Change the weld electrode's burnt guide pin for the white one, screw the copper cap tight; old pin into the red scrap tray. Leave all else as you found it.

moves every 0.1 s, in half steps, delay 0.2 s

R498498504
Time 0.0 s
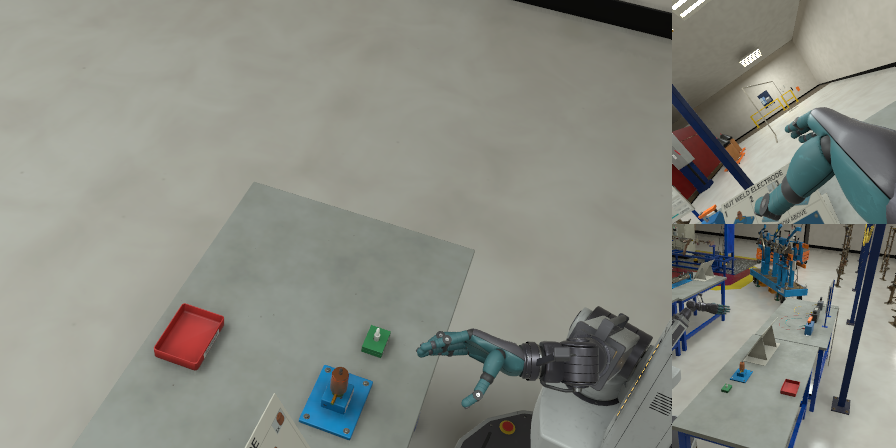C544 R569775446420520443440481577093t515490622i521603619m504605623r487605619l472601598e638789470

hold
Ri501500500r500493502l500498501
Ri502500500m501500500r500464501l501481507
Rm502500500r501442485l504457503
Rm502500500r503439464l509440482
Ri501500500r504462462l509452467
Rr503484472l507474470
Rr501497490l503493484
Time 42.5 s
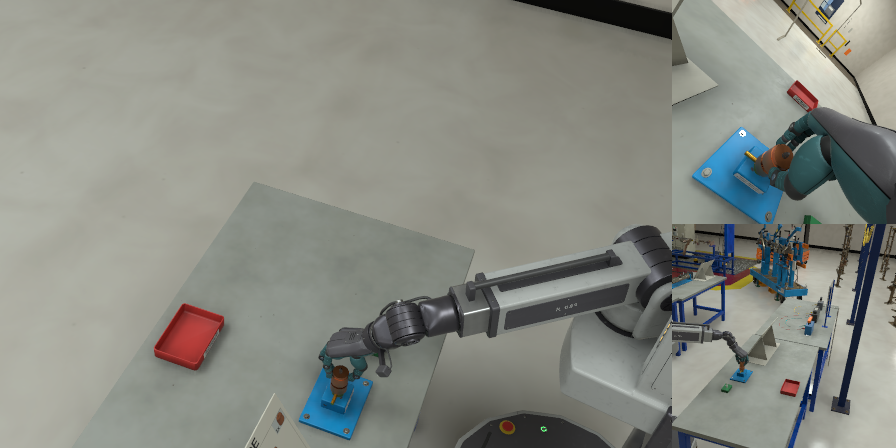C544 R533859504501600501402501520030t515525621i523570623m506571623r492528566l483530557e585805507

R498500502498400500500t503526491i498485497m500485495
R498500502498398500500t503529489i498484497m500484494
R498500502496394498500t503531487i498483496m500483494
R498500502496394498500t503530488i498484496
R498500502498394498500t503528489i498486497m500485495
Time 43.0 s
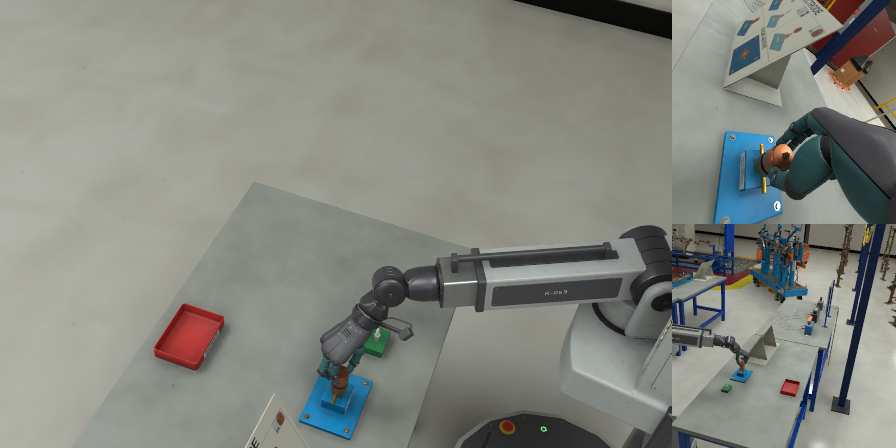C544 R533859504500600502425501433030t515525621i524570623m505570623r492529564l483531556e576805526

R500500502498396498500t503526490i498488497m500486495
R500500502498400498500t503524492i499489498m500488496
R498498502500404498500t503522492i499490498m500489496
R498498502500424496500t502522493
R500496502500448496500t502520493i499491498
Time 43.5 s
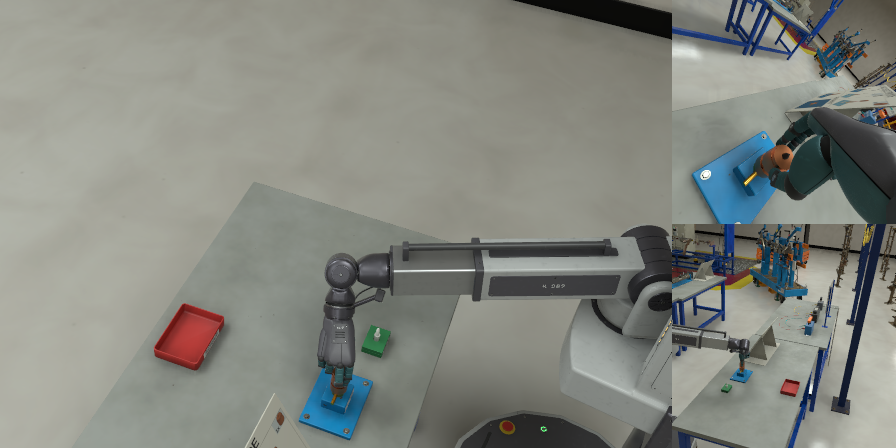C544 R533859504499600500512500401030t514525622i523569623m506570623r492529564l483531556e552805531

R500494502500472498500m500490497
R500492502
R500494502500498498500t502519494
Rt502518495i498492499m500490497
Ri498491498
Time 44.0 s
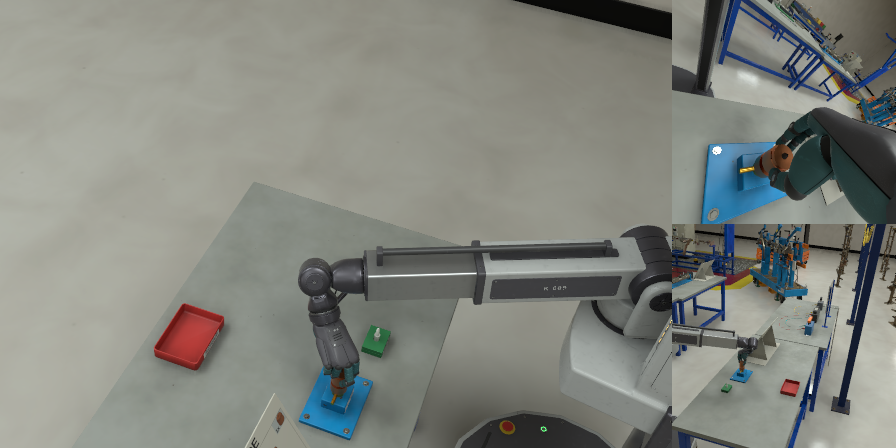C544 R533858504500600500552500414030t514525621i524570623m506570623r492529564l483531556e541805527

Rt502519494
R500496502t502518495
R500482502500502500500
R500462502500506500500t502520493
R496448504500512500500t502521493m500489496
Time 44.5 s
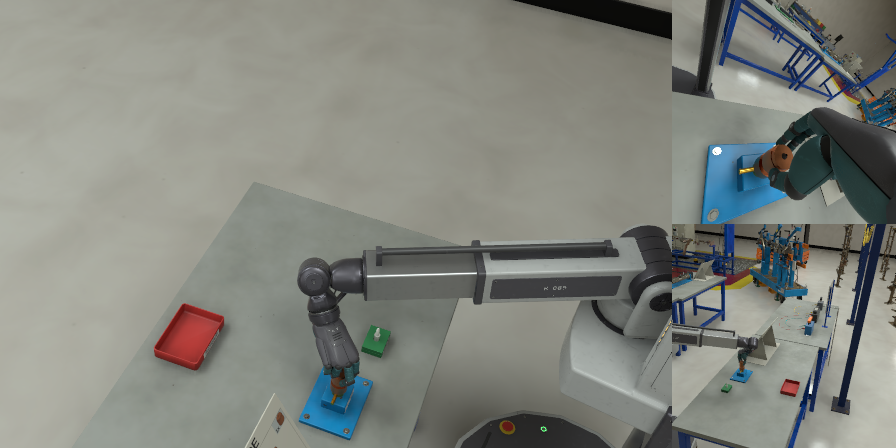C544 R533857504500600500552500415030t514525622i524570623m506570623r492529564l483531556e540805527

R491444507498520500500t502524492i499489498m500488496
R481456510498526500500t503527489i498486497m500485494
R469470513500530500500t503530488i498485497m500484494
R455484518500532500500
R446494523500536500500t503528489
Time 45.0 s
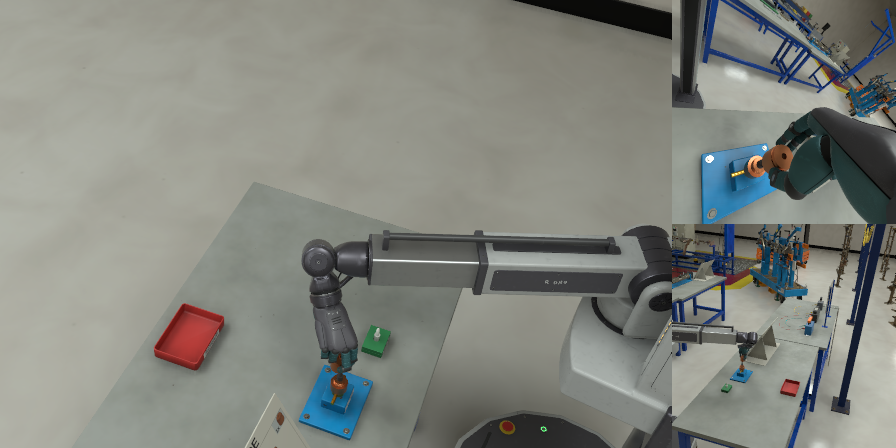C544 R531846505500600500539500408029t515525621i524569623m506570623r492529564l483531556e541795530

R440498525500538500500t502526490i498487497m500486495
R440498525500536502500t502523492i498489498m500487496
R442500525500536502500t502521493i498490498m500489496
R446506523500536502500t502519494i498491498
R457516518500534502500t502517494i499491498m501490496
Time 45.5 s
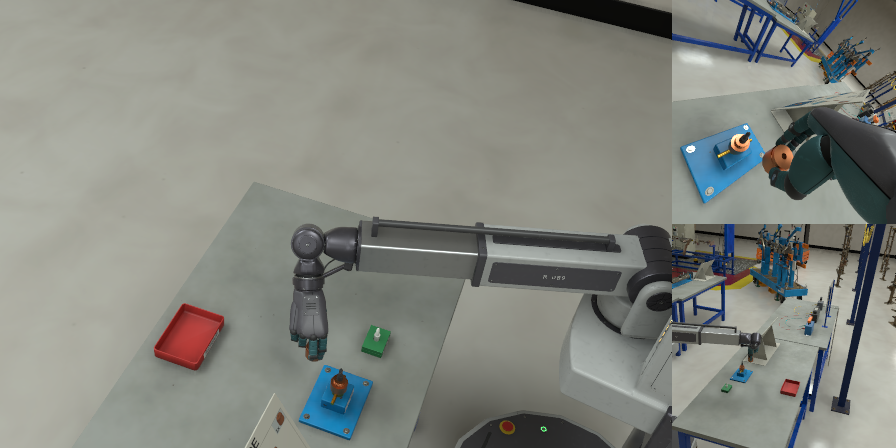C544 R517844510501600500508500400029t514526622i524569623m506570623r492529564l483531556e535793537

R469528513500532502500t502516495i499492498
R485546509500534502500t502518494i499491498
R494562505500536502500t502524492i498488498m500487496
R500572502500536502500t503529489i498485497m499484495
R500576502500536502500t504530488m499483494
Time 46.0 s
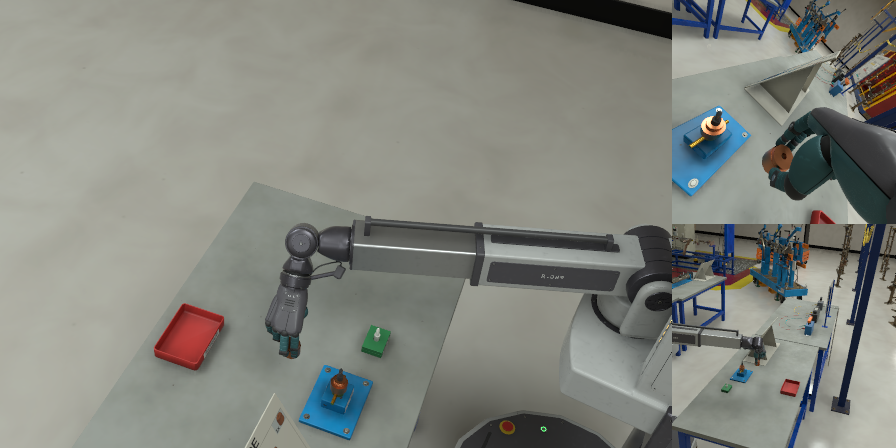C544 R506850514501600500475500403030t514525621i524569623m507571623r492529564l483531556e534798540

R502572502500536502500t504528489m499484494
R502568502500534500500t503526491i497487497m500486495
R502564502500526500500t503523492i497489497m500487495
R502560502500520502500t502518494i498491498m500490496
R502546500500514502500t501507498i500497499m500496499r500500499
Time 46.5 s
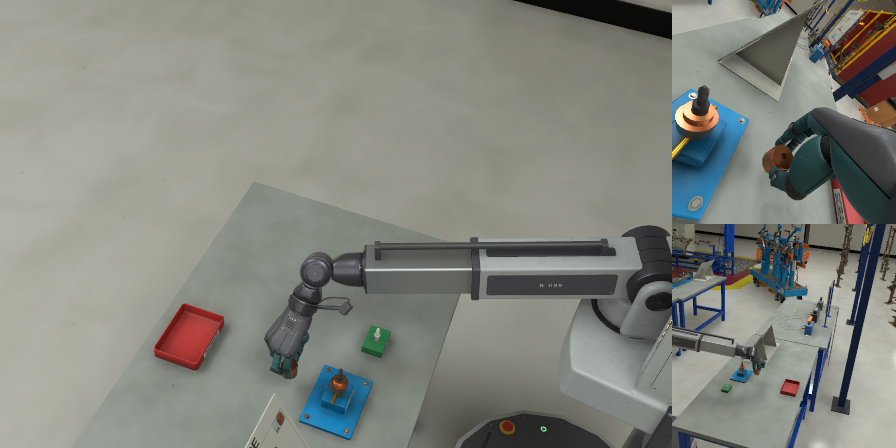C544 R506870514501600500445500417029t514525621i524569623m506570623r492529564l483531556e542815538

R502528500500508500500t500500499i501500500m500501500r500500499l500500499
R500514502t500499500i501500500r499500500l499500500
Ri500501500m500501500r499500500l500500501
Ri500501500m500501500r500500501l500500501
Rt500498500i500503500m500503500r501500500l501500500
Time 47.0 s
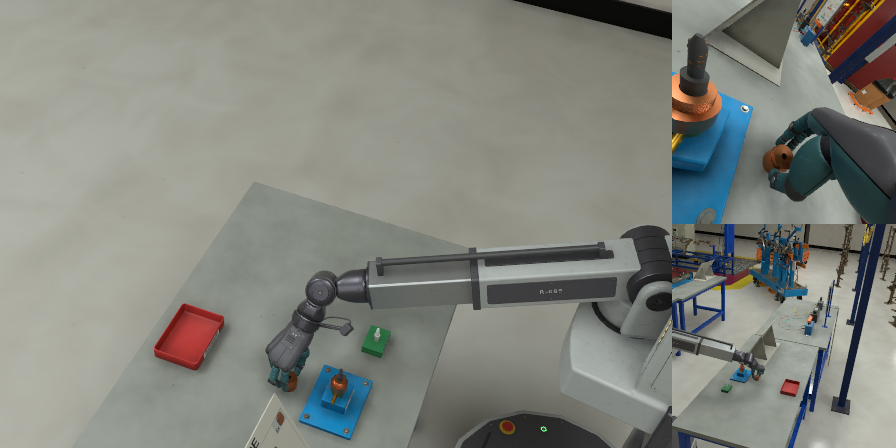C544 R506880514501600499436500424033t514523621i525570623m506572623r492529564l482531556e545824537

Rt500494500i499507500m500506500r500500503l501500504
Rt501493500i499506500r499501507l500501505
R500480502500502500500t501496500m500503500r499501505l500500506
R500452502500504500500r500500503l500501508
R500424502500512500500r500501503l500500505
R500406502500524500500r500501503
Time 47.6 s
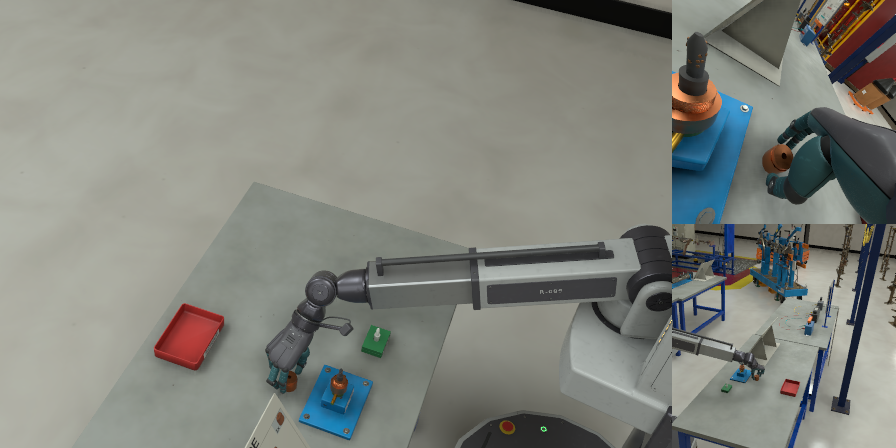C544 R506879514501600500435500424046t515517622i524578623m506578623r492530570l482531561e545823537

R502396502500532500500r499501503l500501502
R502394502500536500500i500499500m500499500r499501505l500501505
R504414500500532500500t500504500i500496500m500496500l500501505
R512444497500524500500t500507500i500492500m500492500
R527468492500518500500t500510500i500495500m500495500
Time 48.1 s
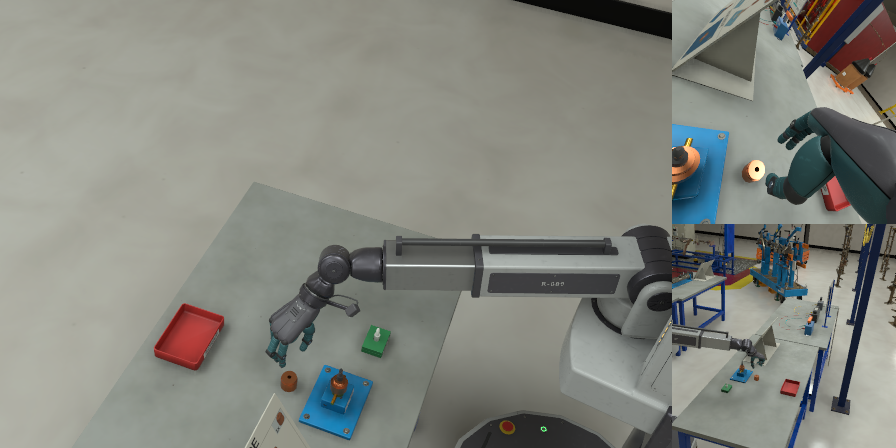C544 R506854514500600500420500440046t515517622i524578623m506578623r491531575l482532567e551802533

R545482486500518500500t500503500i500496500m500495500
R570492478500524500500t500502500i500496500m500496500
R590498468500528500500t500502500
R588502470500526500500t500504499i499499500m500498499r500499498l501500500
R570508476500522500500t500499500m501500500r500500499
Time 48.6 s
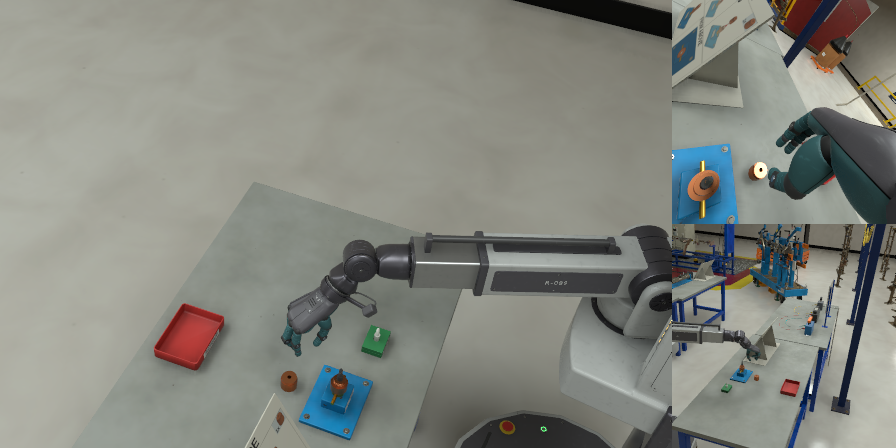C544 R516845510500600500409500459030t515524622i524570623m506569623r491532579l482532570e565794526

R545518484500518500500t500501500i500499500l500500501
R525528492500514498500t500502500i500498500m500498500l500500501
R512540499500512498500t501509498i500496499m500495498r500499496l501500498
R502552502500510500500t500500501i501500500m499500500r500499500l501500501
R500550502500506500500t500498501i500501500m500502501
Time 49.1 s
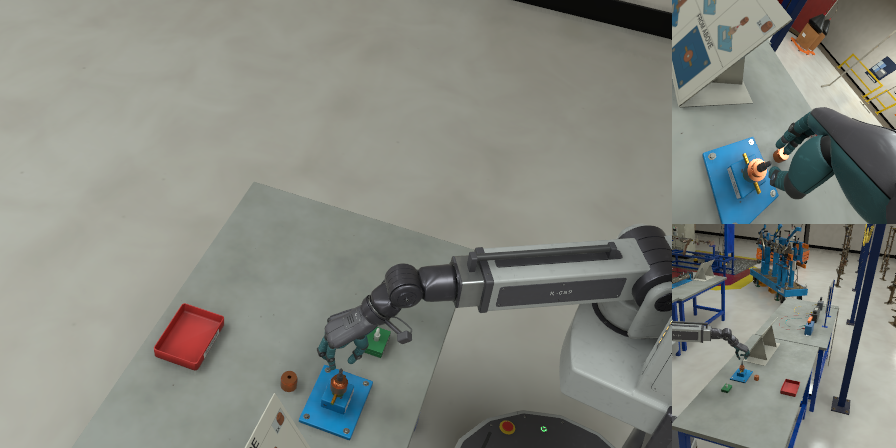C544 R533849504500600500402500478026t515527621i523567623m507568623r491532578l482532570e584797517

R500538502m500503501r500500501l500501502
R500522502
hold
hold
Rt500503500i500499500m500498500
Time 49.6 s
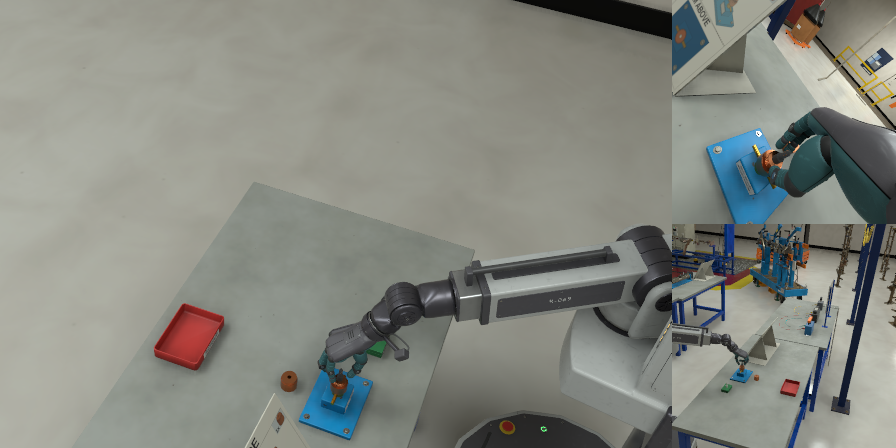C544 R533860504500600500401500483025t515527622i523567623m506568623r491531579l482532570e585806516

Rt500506500i500497500m500495500
hold
Rt500505500i500497500m500495500
Rt500504500i500497500m500495500
Rt500504500i500497500m500495500
Rt500504500i500496500m500496500
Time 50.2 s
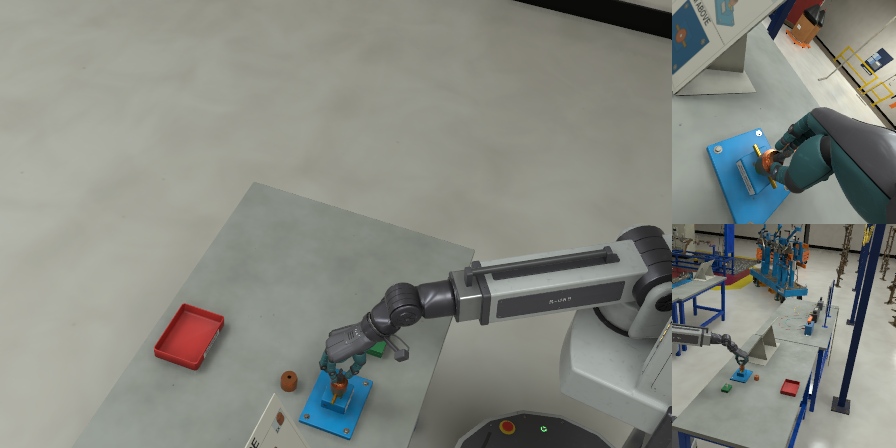C544 R533860504500600500401500483015t515533622i523564623m506563623r491531579l482532570e585806516

Rt500501500i500496499m500499500
Rt500499500i500496499
Rt500504498i500499500m500497499
Rt501510497i500499500m500495498r500499497l501499498
Rt501511496i499498500m500494498r500499496l502499496
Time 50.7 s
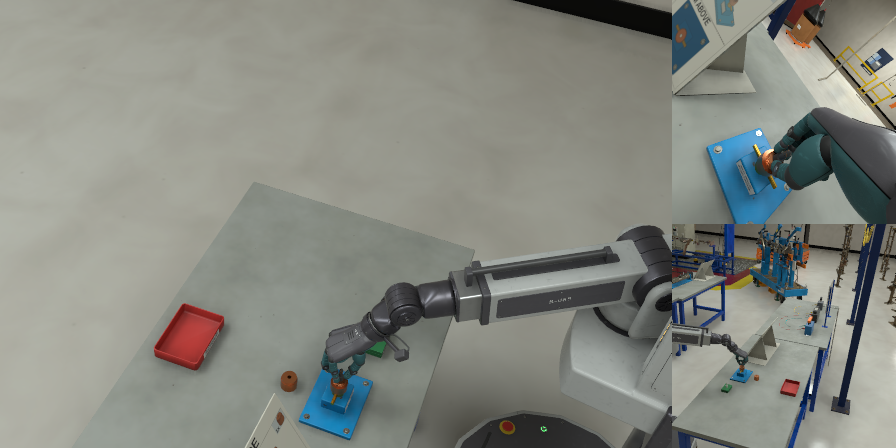C544 R533860504500600500401500483009t515535622i523559622m506559623r491531579l482532570e585806516

Ri499496499r500499496
Rm499494498r500499496l502500496
Rt500508497r500499496l501499496
Rr500499496l501499496
Rr500499496l501499496
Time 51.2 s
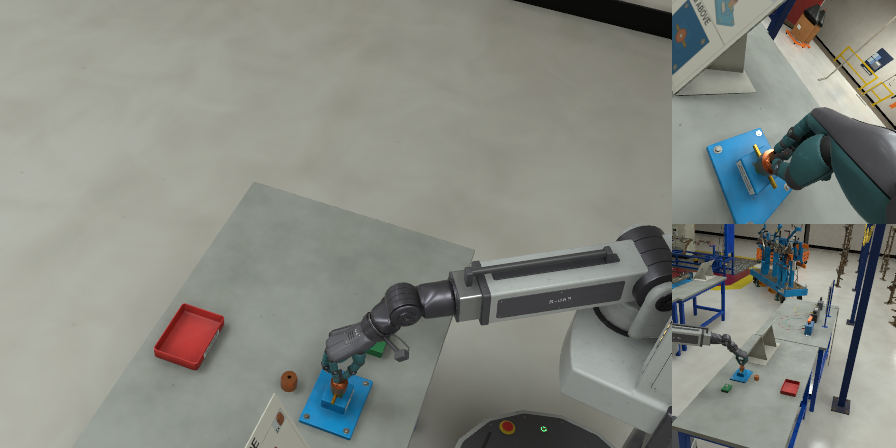C544 R533860504500600500401500483006t516538622i523560622m506558623r491530575l483531566e585806516

R498494502500502500500r500499496l501500496
R498476502500502502500r500499496
R496462504498502504500r500499496l500500498
R491462507499502508500r500500496l500500498
R481470512499504512500
